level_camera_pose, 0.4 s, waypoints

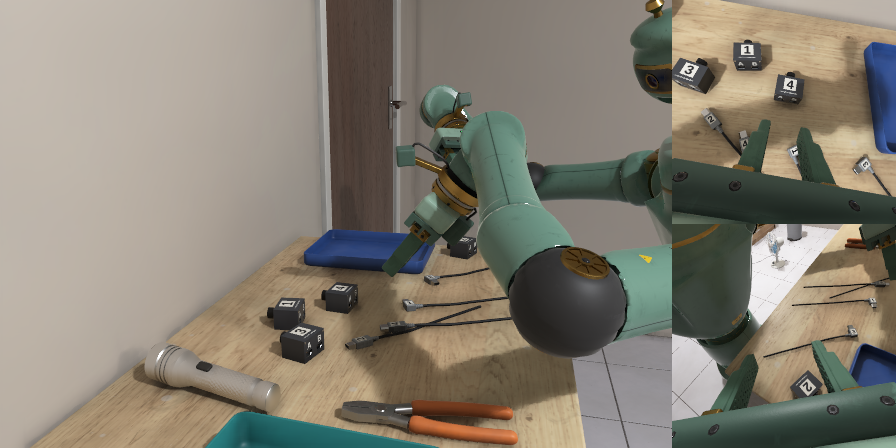R 262 213 1062, 24 60 -76, -93 -9 -37, 63. L 80 270 787, -56 79 24, 41 1 91, 32. Camera 1153, -1 26 97, 100 3 0
R566553515524560424407491463063 L520568447444579524541501591032

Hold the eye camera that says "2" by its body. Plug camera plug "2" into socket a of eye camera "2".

R560563516539573444423493437063 L516571437438579499499501600032
